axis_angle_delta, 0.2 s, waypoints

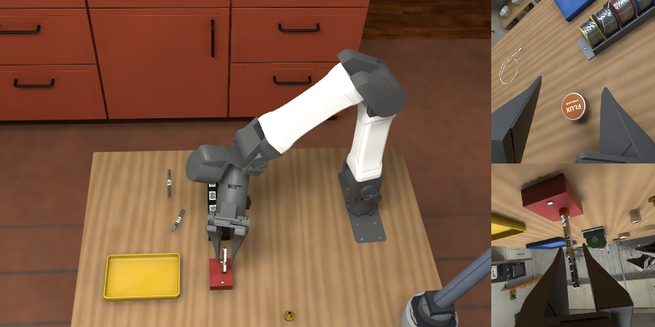R 385 -145 71, 20 77 -61, -97 25 0, 24. L 286 300 111, 82 -11 -57, -49 -64 -59, 75. Camera 461 502 1129, -10 -64 -76, -99 11 4

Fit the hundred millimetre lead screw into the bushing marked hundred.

right position: 0.2 0.2 0.0
left position: 0.0 0.0 0.0
